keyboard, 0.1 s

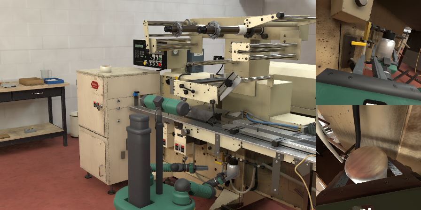R 607 1104 2785, 84 -55 -7, 8 0 100, 108. L 401 1115 2886, 100 0 -1, -1 0 -100, 24. Base. Camera 1622, 0 20 98, 100 0 0

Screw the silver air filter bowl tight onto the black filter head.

R> x9
